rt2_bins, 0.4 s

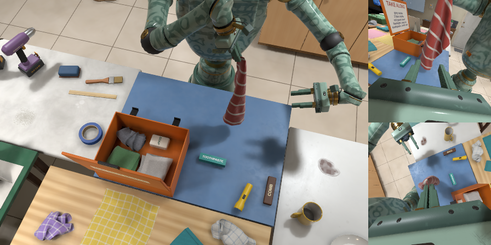R 426 43 507, 15 39 -91, 93 -37 -1, 2. L 446 290 288, -3 -97 -24, -100 3 -1, 45. Base. Camera 1149 -86 1368, -47 -4 -88, -5 100 -2

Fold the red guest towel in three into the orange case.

0 128 128 128 128 128 128 255 128 128 128 128 128 128 150 128 128 128
